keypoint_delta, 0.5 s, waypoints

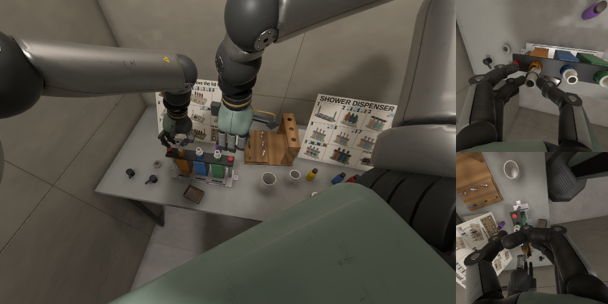R 19 393 297, 1 100 -1, -28 0 -96, 38, tips 0 -52 145, 23 -21 98, 0 4 144, -23 4 144. L -182 524 409, -20 98 3, 97 20 -16, 15, tips 0 16 144, 23 -30 147, 0 -17 148, -23 -30 146. Base. Head -26 55. Camera 743, 0 82 57, 100 0 0

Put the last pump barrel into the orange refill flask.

R500500500t500499500i500500501m500500500r500501500 L499529500486496504515502499t500496499i500500500m500505499r500500500 B500500500
